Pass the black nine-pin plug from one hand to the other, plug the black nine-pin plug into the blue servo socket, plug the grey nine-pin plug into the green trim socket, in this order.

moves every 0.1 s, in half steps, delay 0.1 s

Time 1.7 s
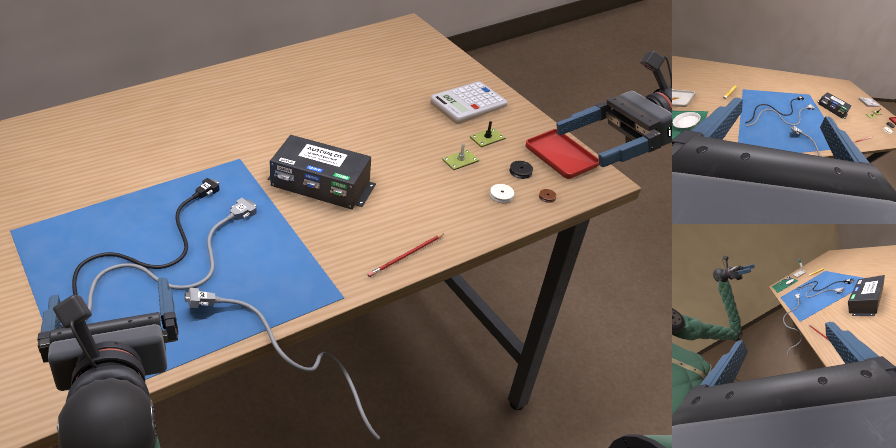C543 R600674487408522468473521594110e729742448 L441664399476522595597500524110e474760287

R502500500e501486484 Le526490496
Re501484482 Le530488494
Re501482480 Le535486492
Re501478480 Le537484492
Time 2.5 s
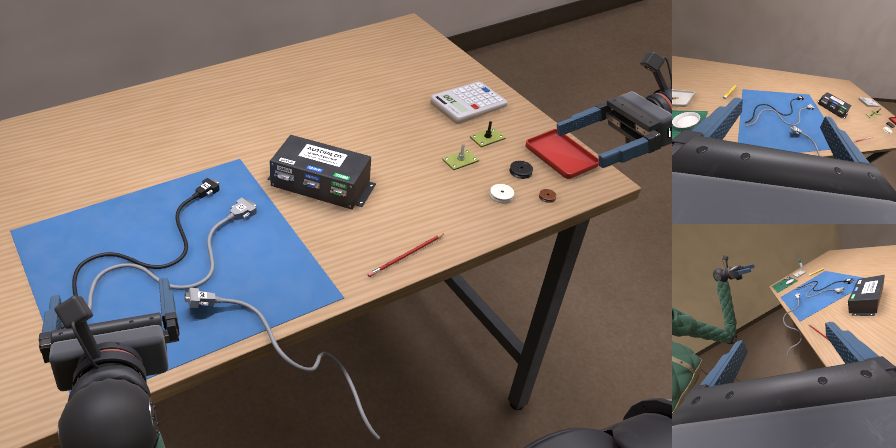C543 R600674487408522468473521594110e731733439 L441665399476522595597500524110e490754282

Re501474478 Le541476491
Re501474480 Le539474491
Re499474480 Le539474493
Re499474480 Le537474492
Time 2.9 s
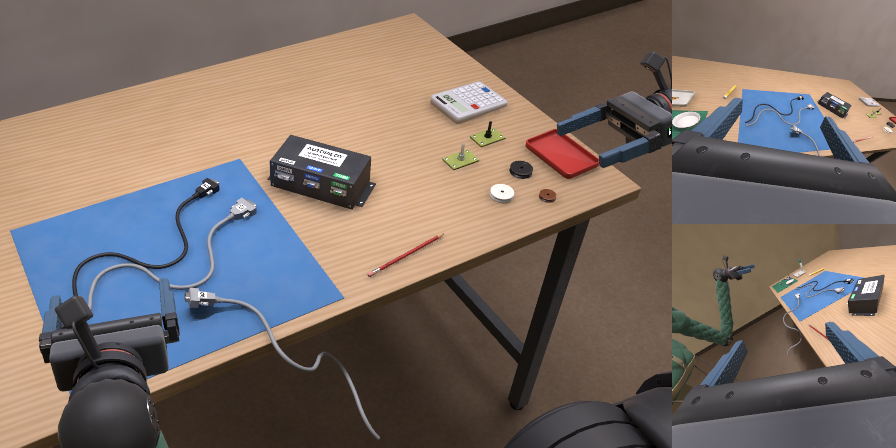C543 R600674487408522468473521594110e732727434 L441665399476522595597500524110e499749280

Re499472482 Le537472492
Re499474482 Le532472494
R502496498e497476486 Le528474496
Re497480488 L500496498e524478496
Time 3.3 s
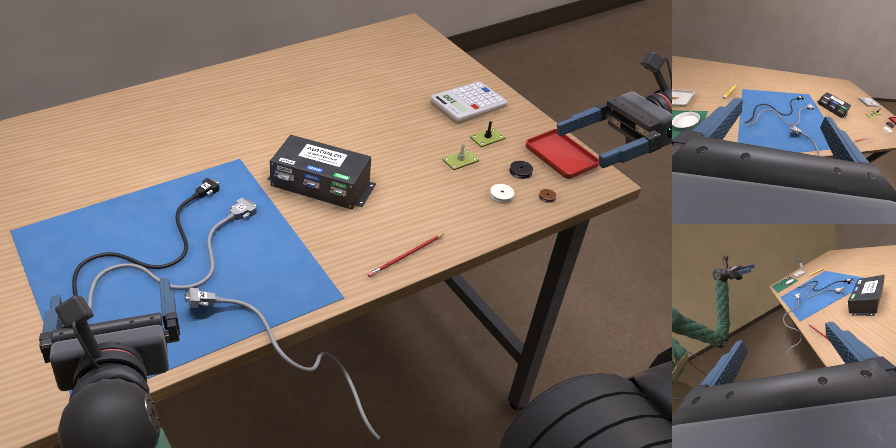C543 R600674487408522468473521594110e732722430 L441665399477523595597500524110e507743278

Re497482490 Le520480497
R500496498e498484494 Le514484499
Re498488496 Le510488501
hold
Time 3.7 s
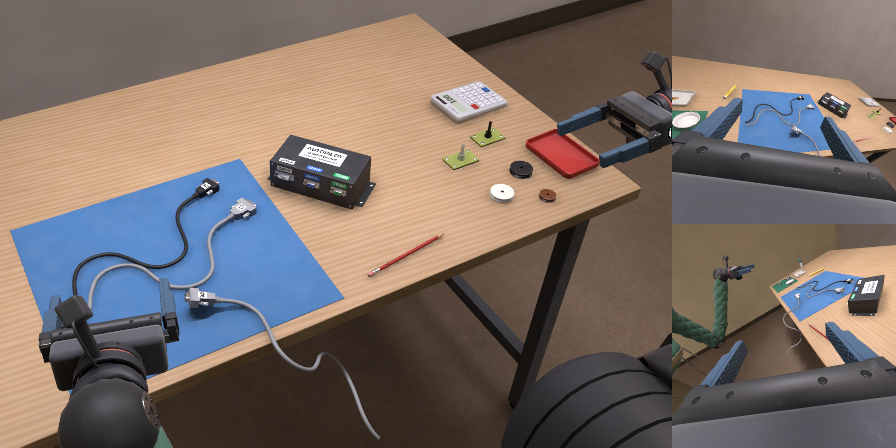C543 R600674487408522468473521594110e733718428 L441665399477522595597500524110e511740276

hold
hold
hold
hold
Le495488490
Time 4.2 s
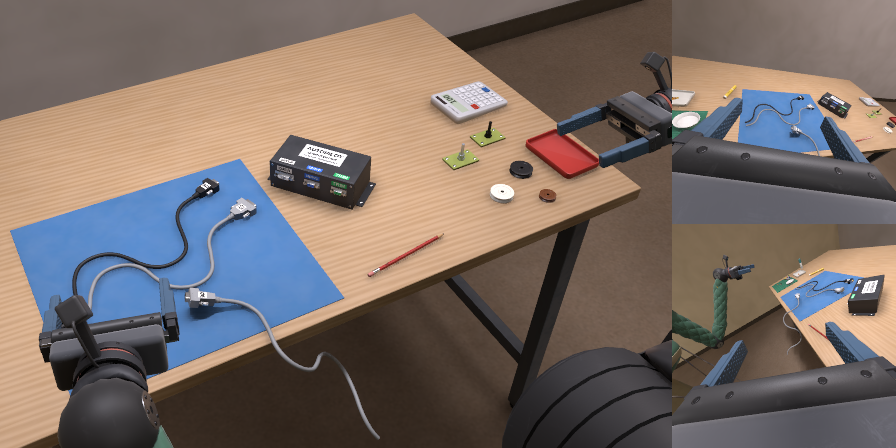C543 R600674487408522468473521594110e733718428 L441665399476523595597500524110e511739276

Le481472461
Le468460438
Le461454431
Le457448431
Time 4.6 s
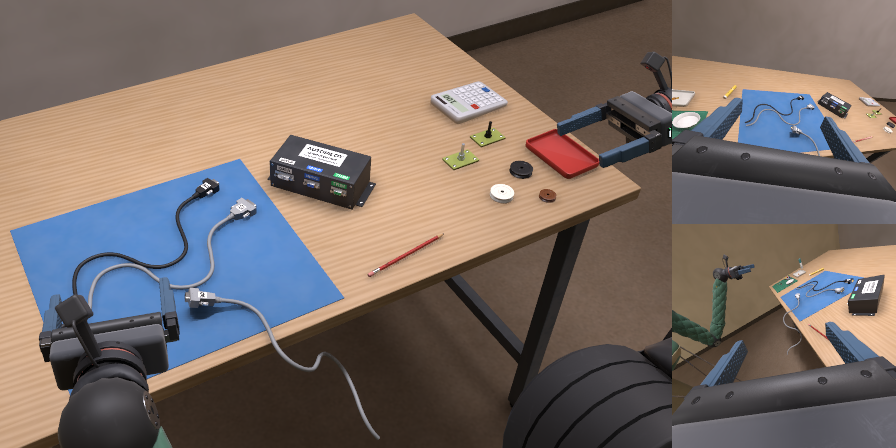C543 R600674487408522468473521594110e733718427 L441665399476523595597500524110e506732265

Le458446433
Le458444437
Le460442441
Le460440445
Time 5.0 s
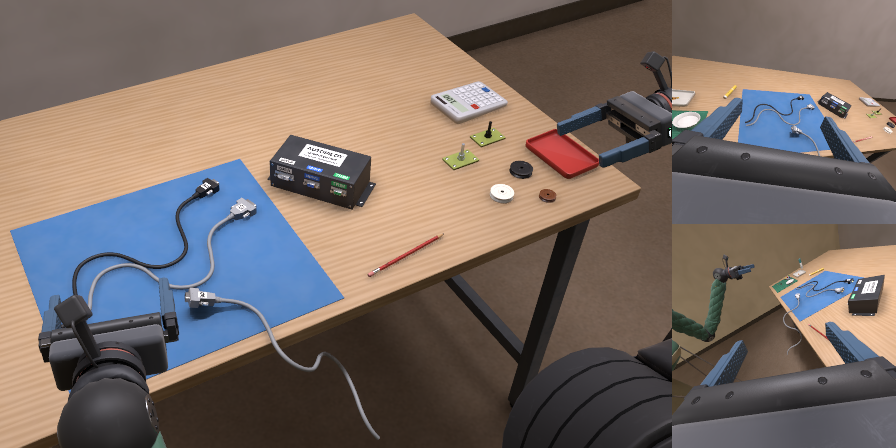C543 R600674487408522468473521594110e733718427 L441665399476523595597500524110e498720250

Le467450458
hold
hold
R492498503504502500500 L503500512498502500500
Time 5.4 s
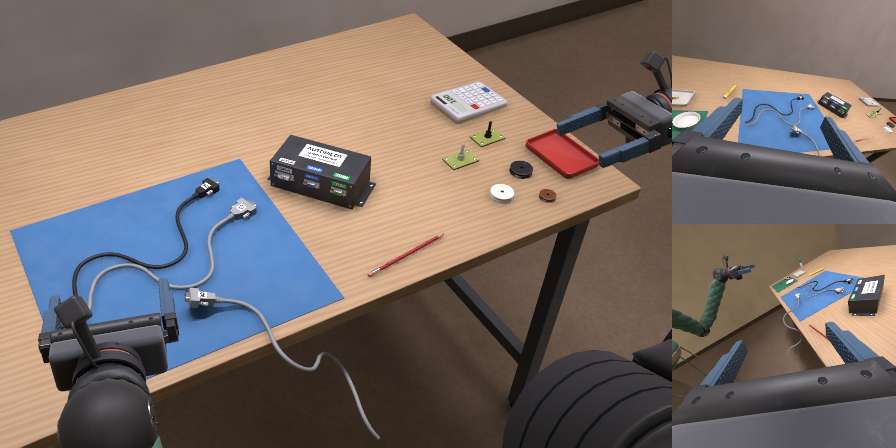C543 R600674487408522468473521594110e733718427 L441665399476522595597500524110e495714244

R478498507508506501460 L502506526496506502460
R457498511514512501460 L503516550494512504460e440478526
R437500516520516501460 L503526572490516503460e419470537
R422500521526518502470 L502530588488518503468e404462552
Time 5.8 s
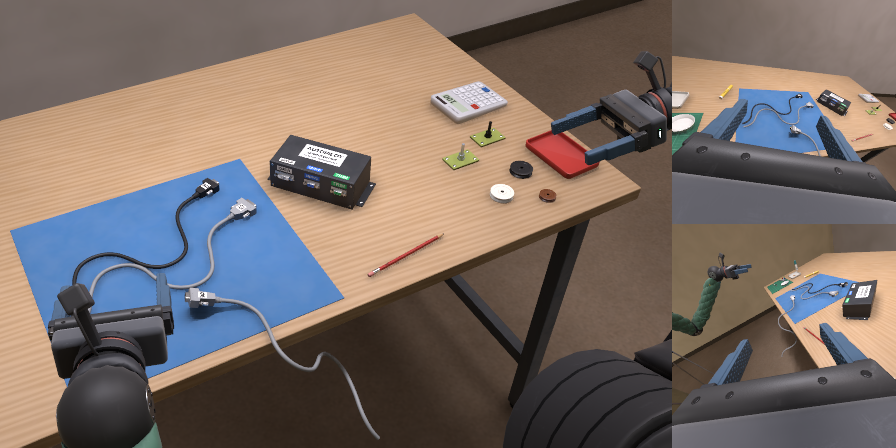C543 R593674489406524475478514597074e727719430 L441667407482526595598502518076e484710249

R414500524528522500500 L503532598486522503500
R412498524530524500500 L505534601486522503500
R414498522530522502500 L505534599486522503500
R416498522530520502500e425522513 L507532599486522503500
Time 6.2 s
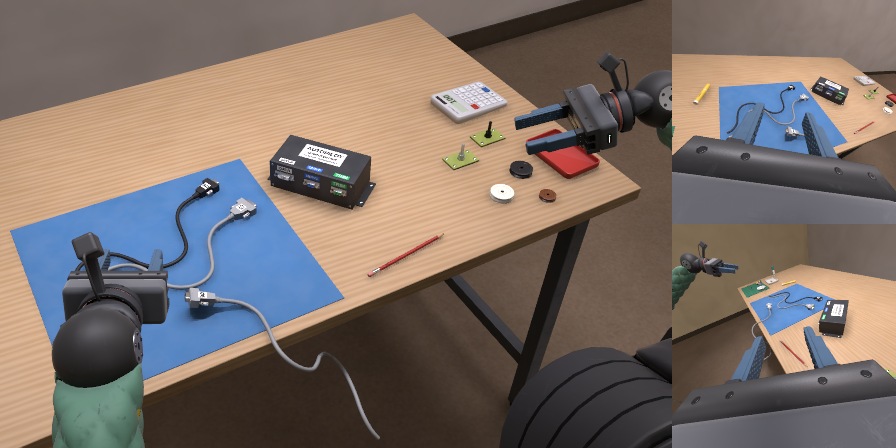C543 R574675494404527495493493600055e715722435 L441676428496535594600505503054e463700263

R422498523530520502500e423522509 L506532597486522503500
R430496521530516502500e431518509 L504530588488520503500
R439496516528510502500 L504526582488518503500e430446584
R445496514528508502500 L505524578488518503500
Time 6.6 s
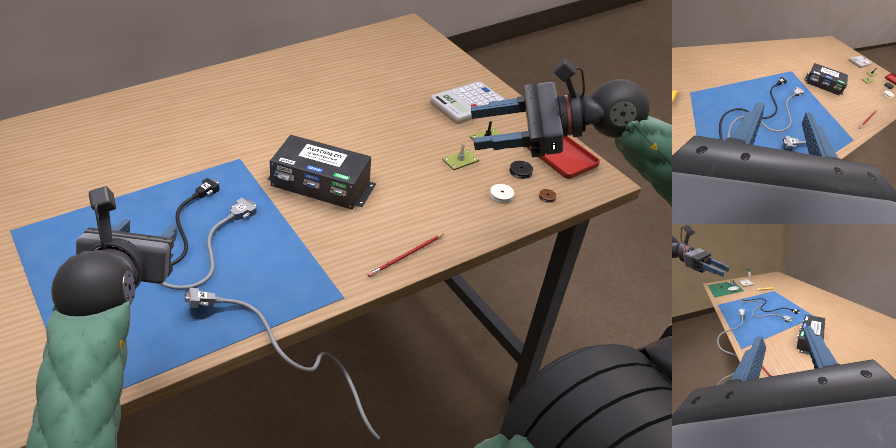C543 R557675499404525512505472596055e701726436 L442684449509544589599506487054e447689280

R447496512530506502500 L503524578488518505500e479516605
R445498512530504502500 L505526578490518503500e514568623
R441496514532504502500 L506528589488520503500e515560633
R439496516534504502500 L504530592488520503500e503528633
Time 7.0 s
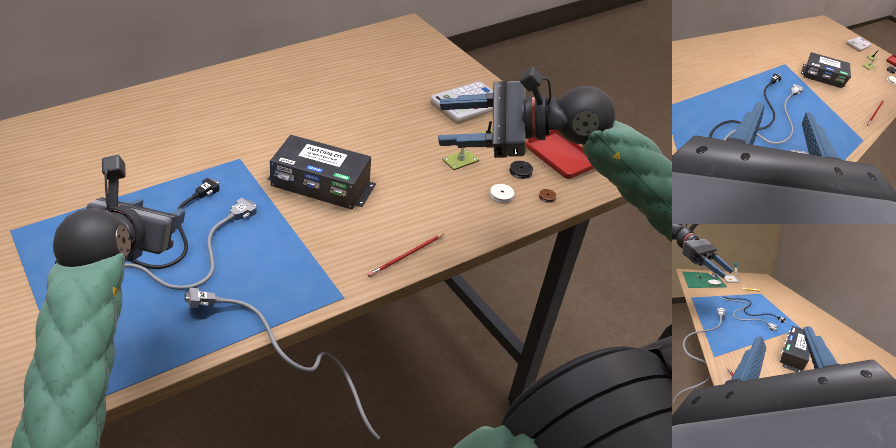C543 R544675502404520520509452587055e691728438 L442690466519552583596507473054e446695303

R437494516536506502500 L504530594486520503500e501512630
R433494514538506501500 L505532599486522503500
R435494514538504501500 L503532598486522505500
R435494514536502502500 L503534598486522505500
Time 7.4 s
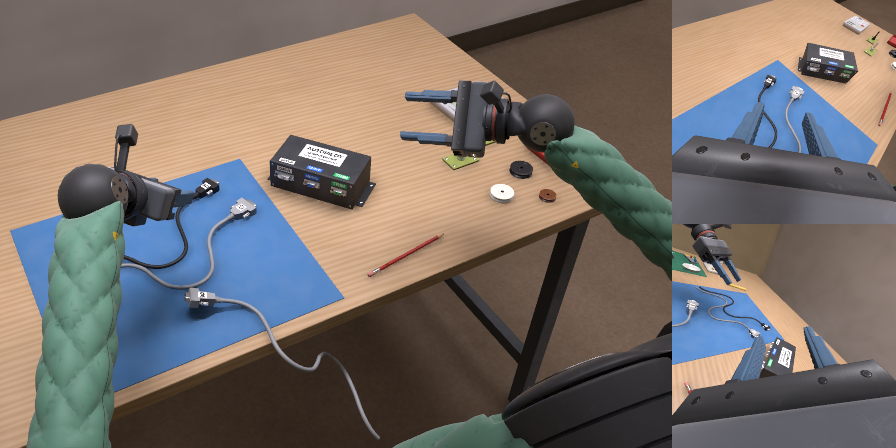C543 R528674506405512529512428569055e680727440 L442699490532562572589505456054e446696330

R439496512536500502500 L504532596486520505500
R439494510536498502500 L504532596486520503500
R443494510536494502500 L504534592488520503500
R447496508534492500500 L504534584488518505500
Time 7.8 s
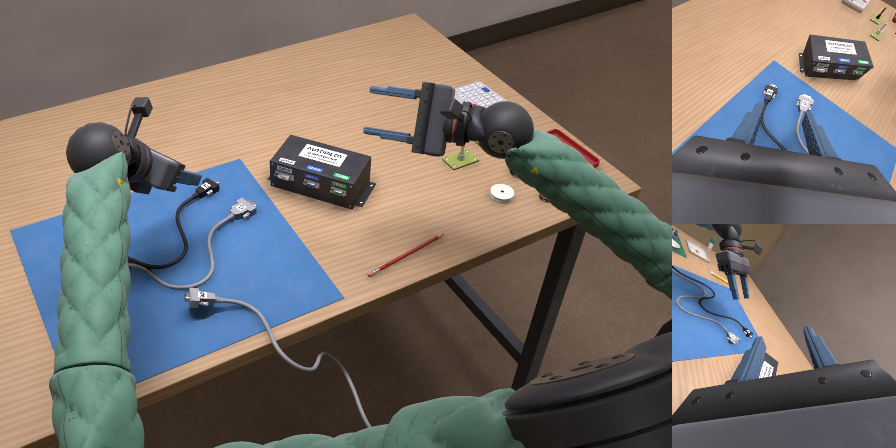C543 R516674509404503529513415551055e673723447 L442706508540569561582502443054e450693357

R449494507534490500500 L508538567490512505500
R450494505536490500500 L511540549494508504500
R454494505532490500500 L512542529498504502500
R460494503528490500500 L511538517
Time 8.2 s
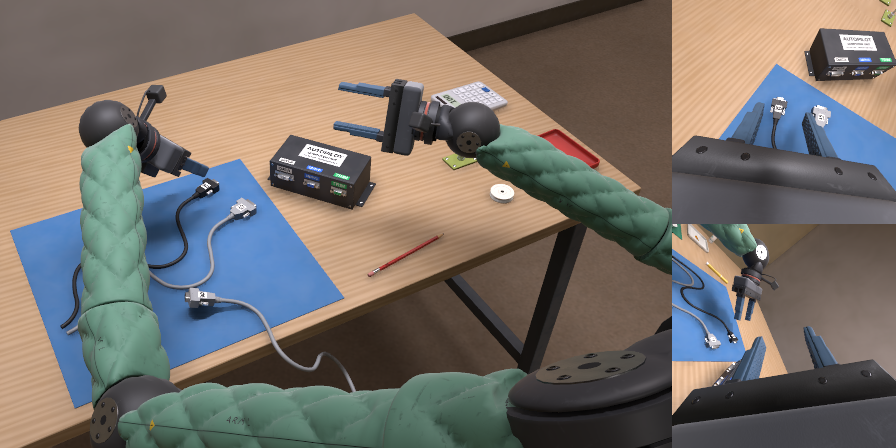C543 R502674511402496522510404525055e672711460 L444717523544573552576500435054e455690372

R472494502520494499500 L509530509
R482496501514496501500 L508516505
L506506502
hold
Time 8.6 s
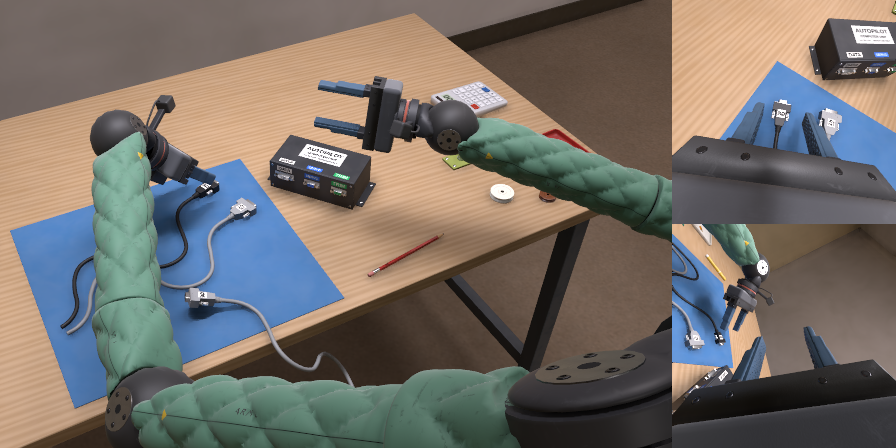C543 R498674512402493518510402514055e672701468 L445722524544573552576500436054e456691373

hold
R502494496
hold
hold
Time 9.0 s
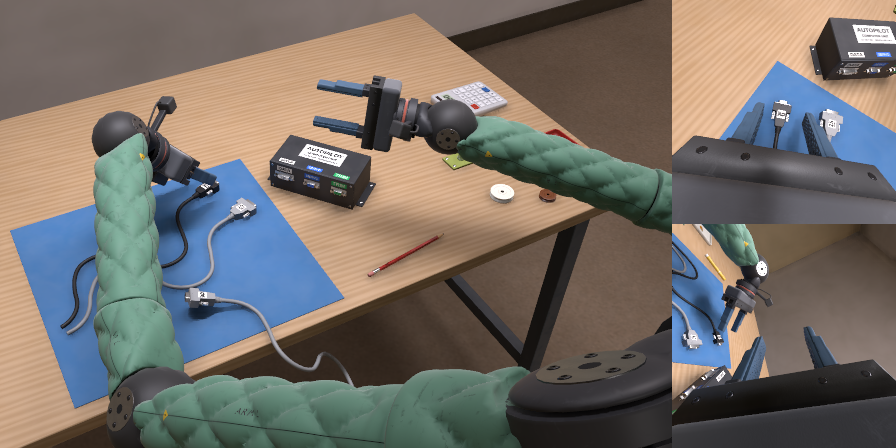C543 R498674512402493518510402515055e672701469 L445722524544573552577500436054e456692373

hold
R502496496
R502496494 L504494498
R503494492 L506490498
R503492492
hold
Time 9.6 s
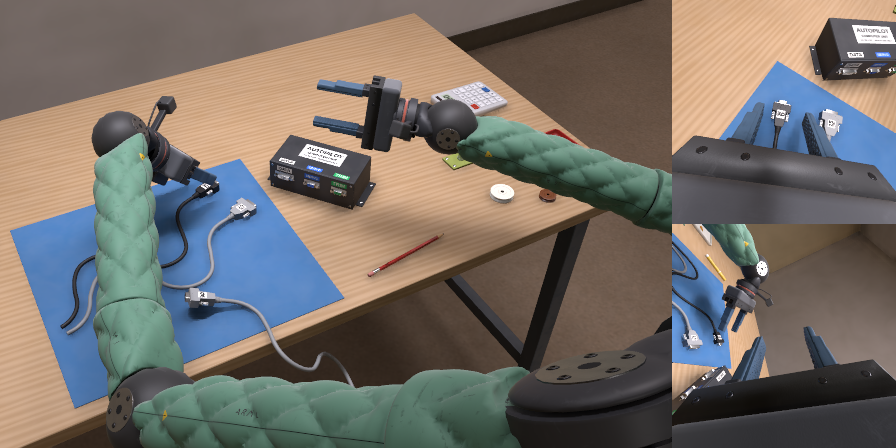C543 R498674512402493518509402515055e672701468 L445721524544573552577500436054e456691373

hold
L502496498
hold
L504500500
L506506504500500500492
L509516509
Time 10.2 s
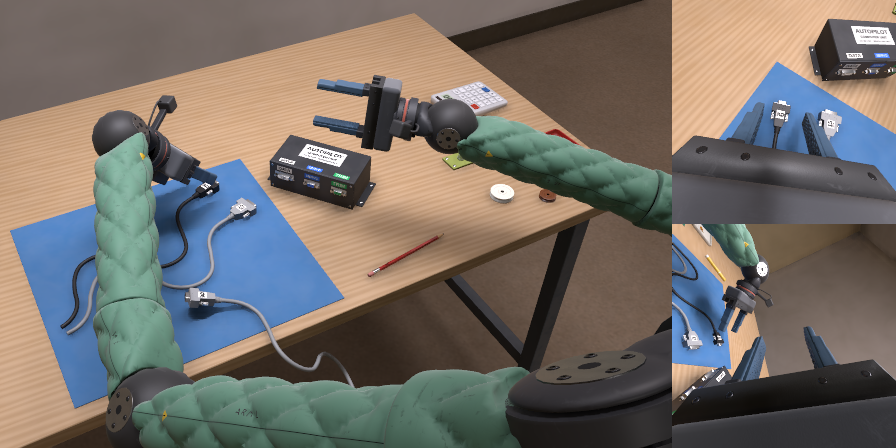C543 R498673512402493518509402515055e672702468 L446722525544573552577500436054e457692374

L513524513
L515530513
L513528513
L511524511
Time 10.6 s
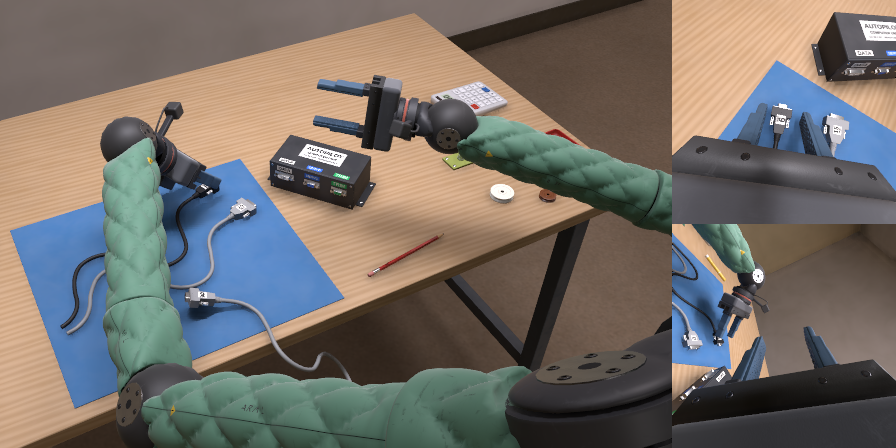C543 R498673512402493518509402515055e672702468 L448728527544573552577500436046e459693377

L511516509
L508510507
L506504504
L504500500
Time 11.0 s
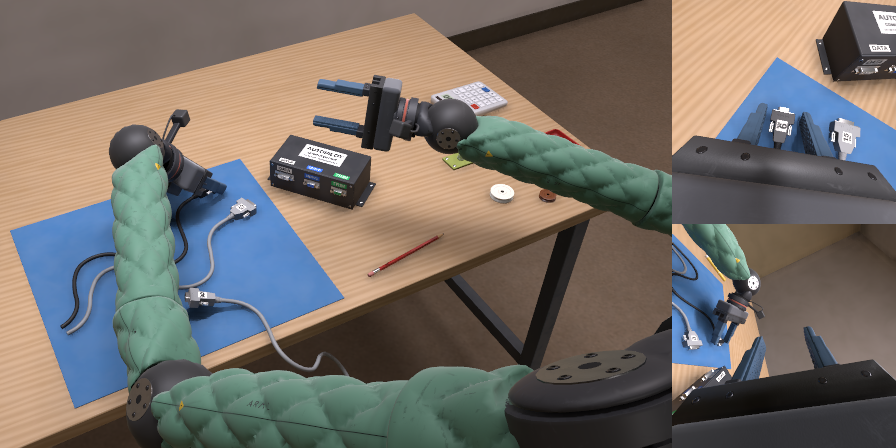C543 R498673512402493518509402515055e672702468 L449732530544573552577500436046e461694378

hold
hold
L502496498500500500460
L502496498500500500460
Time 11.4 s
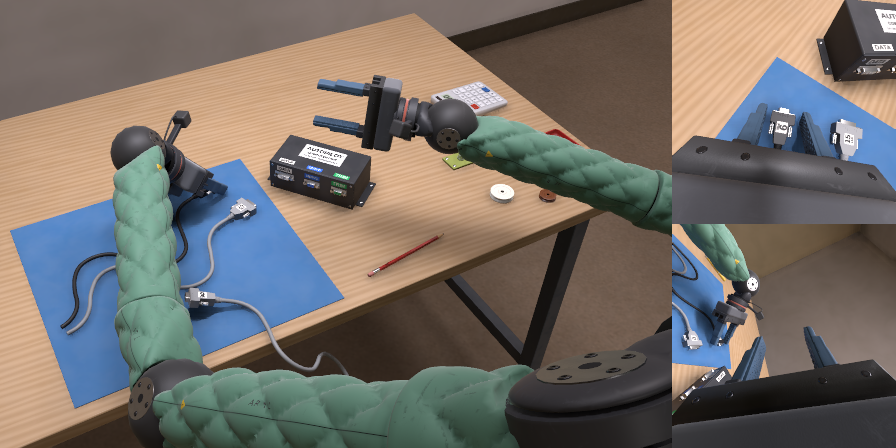C543 R498673512402493518509402515055e672702468 L450733530544573552577500436046e461694378

L502494500500500500460
L502496498500500502490
L502496498500500502490
L502496498500500500490
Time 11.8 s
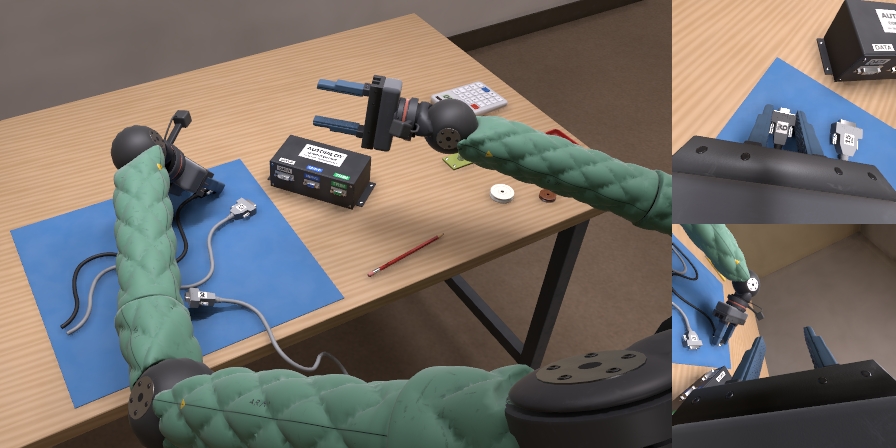C543 R498673512402493518509402515055e672702468 L450733530544573552576500436031e461694378

hold
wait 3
R500496496502500500500 L502484498
R498496496504498500500 L502472498498498496500
R492496497506498500500 L502452496497498492500
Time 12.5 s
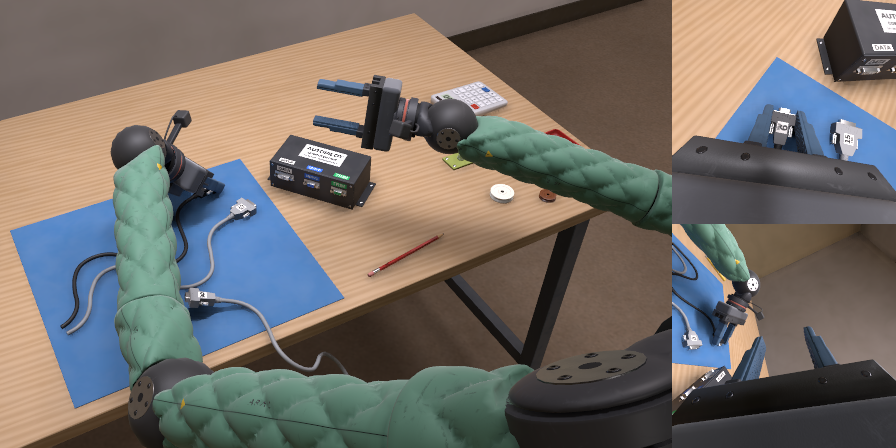C543 R498674512402493518509401514055e672700469 L450731530544573552577500436031e461693379

R490496499508498501500 L506438494495500490500
R484496497510496499500 L506428494493500484500
R484496499512496499500 L509428493490498477500
R484496497512496501500 L511434493486498473500
